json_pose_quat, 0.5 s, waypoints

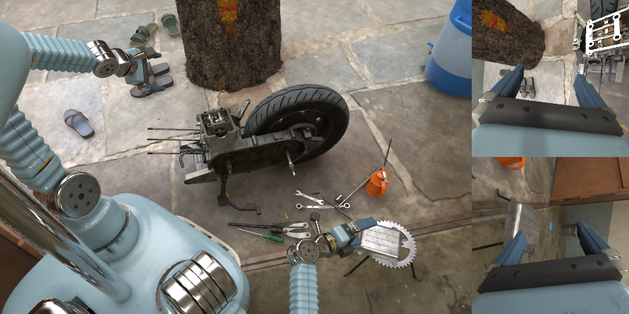R 511 -421 247, 82 -50 -28, 25 -12 96, 94. L 507 321 541, 71 0 -70, -61 -50 -61, 94. Camera -25 -406 1238, 45 38 -81, 57 -82 -6
{"right": {"position": [0.511, -0.421, 0.247], "rotation": [0.528, 0.690, 0.403, 0.288], "gripper": 0.094}, "left": {"position": [0.507, 0.321, 0.541], "rotation": [0.191, -0.801, 0.460, -0.334], "gripper": 0.094}}

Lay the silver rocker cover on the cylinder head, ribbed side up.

{"right": {"position": [0.477, -0.408, 0.177], "rotation": [0.623, 0.649, 0.317, 0.300], "gripper": 0.060}, "left": {"position": [0.506, 0.321, 0.541]}}
